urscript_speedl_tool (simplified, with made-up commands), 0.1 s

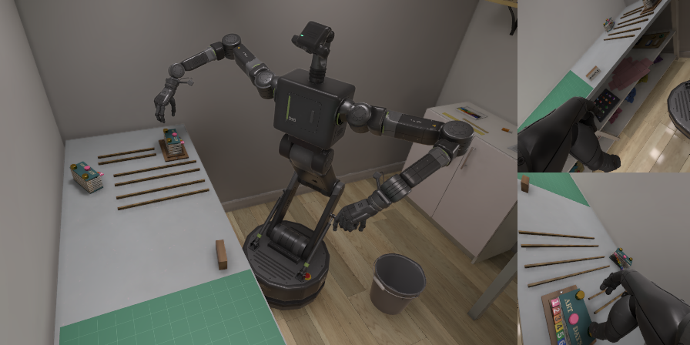R -392 799 1456, 1 100 0, -51 0 -86, 60, tips 15 9 124, 24 84 125, 7 84 126, -10 40 66, -21 39 60. L 365 844 814, 0 100 0, 100 0 5, 52, tips 15 -1 124, 15 -93 125, 6 -44 74, -9 -40 66, -21 -39 60. Base. Camera 1811, 4 61 80, 100 -6 0

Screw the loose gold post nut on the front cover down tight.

right: speedl(in_tool([-0.070, -0.062, -0.001, 0.03, 0.03, 1.24]), a=5)
right: rq_move(97)
right: set_thumb([0.000, 0.000, 0.000])
right: set_index([0.000, 0.000, 0.000])
right: set_middle([0.000, 0.000, 0.000])
right: set_ring([0.000, 0.000, 0.000])
right: set_little([0.000, 0.000, 0.000])
left: speedl(in_tool([0.000, 0.000, 0.000, 0.00, 0.00, 0.00]), a=5)
left: rq_move(116)
left: set_thumb([0.000, 0.000, 0.000])
left: set_index([0.000, 0.000, 0.000])
left: set_middle([0.000, 0.000, 0.000])
left: set_ring([0.000, 0.000, 0.000])
left: set_little([0.000, 0.000, 0.000])
set_base([0.000, 0.000, 0.00])
